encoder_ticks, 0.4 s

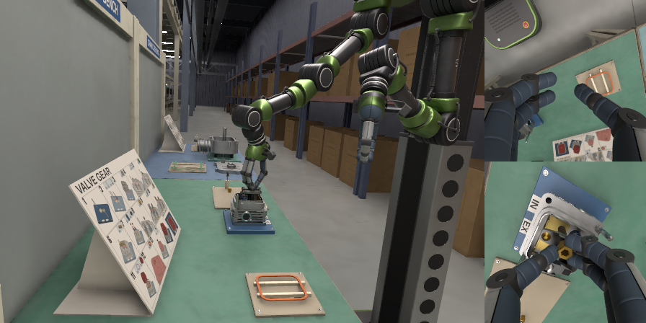R joints -30 46 25 -3 -106 -3, 567 51 152, 8 3 -100, 83 55 8, 6, tips 0 -15 145, 12 8 147, -12 8 146. L joints 22 -13 136 -23 -90 -149, 359 382 320, 0 0 -100, 50 87 0, 20, tips 0 19 145, 12 -18 146, -12 -18 147. Torso joints 838. Base. Camera 756 1094 437, -14 -97 -19, -99 13 6
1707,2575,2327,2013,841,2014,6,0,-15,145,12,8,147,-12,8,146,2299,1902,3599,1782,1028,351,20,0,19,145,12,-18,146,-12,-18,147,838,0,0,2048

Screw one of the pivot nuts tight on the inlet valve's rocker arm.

1781,2493,2475,2395,901,2610,0,0,-10,143,12,5,146,-12,5,145,2299,1902,3599,1782,1027,351,20,0,19,146,12,-18,146,-12,-18,147,838,0,0,2048
